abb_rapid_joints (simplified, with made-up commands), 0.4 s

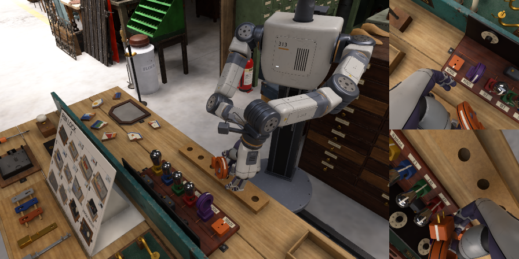R joints 43 6 -50 90 -12 -88 -131, 684 -67 116, 99 -14 1, -1 -17 -99, 6, tips 14 37 124, 23 58 125, 6 58 125, -10 43 56, -22 42 51. L joints 86 -2 -64 33 70 -86 80, 717 -27 176, -26 -61 -75, -63 -48 61, 85, tips 15 3 124, 24 -97 125, 7 -97 126, -10 -40 66, -21 -39 59. Torso joints 707. Base. Camera 1260 206 794, -67 -42 -61, -49 87 -6
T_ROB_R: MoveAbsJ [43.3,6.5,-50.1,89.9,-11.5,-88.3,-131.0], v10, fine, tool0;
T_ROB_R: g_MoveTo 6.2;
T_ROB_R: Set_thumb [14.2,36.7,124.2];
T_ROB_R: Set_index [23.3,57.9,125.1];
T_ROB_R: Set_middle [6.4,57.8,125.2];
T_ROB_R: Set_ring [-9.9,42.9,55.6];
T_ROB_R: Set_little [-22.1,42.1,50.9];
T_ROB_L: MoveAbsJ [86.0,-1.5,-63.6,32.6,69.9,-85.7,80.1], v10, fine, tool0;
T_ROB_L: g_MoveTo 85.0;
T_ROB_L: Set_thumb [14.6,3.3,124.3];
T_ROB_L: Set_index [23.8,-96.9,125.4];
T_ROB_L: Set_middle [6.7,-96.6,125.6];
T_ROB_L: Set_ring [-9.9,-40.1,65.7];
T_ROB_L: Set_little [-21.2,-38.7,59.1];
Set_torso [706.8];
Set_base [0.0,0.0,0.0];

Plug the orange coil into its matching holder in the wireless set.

T_ROB_R: g_MoveTo 0.0;
T_ROB_R: Set_thumb [15.2,49.2,120.0];
T_ROB_R: Set_index [22.0,51.2,123.3];
T_ROB_R: Set_middle [6.1,51.3,122.5];
T_ROB_R: Set_ring [-10.0,42.7,55.7];
T_ROB_R: Set_little [-21.5,41.7,51.0];
T_ROB_L: MoveAbsJ [82.9,0.9,-63.4,40.6,69.1,-84.9,85.1], v80, fine, tool0;
T_ROB_L: Set_thumb [14.6,3.2,124.4];
T_ROB_L: Set_index [23.7,-97.1,125.4];
T_ROB_L: Set_middle [6.7,-96.8,125.6];
T_ROB_L: Set_ring [-10.0,-40.4,65.5];
T_ROB_L: Set_little [-20.9,-38.7,59.1];
Set_base [0.1,0.2,0.0];
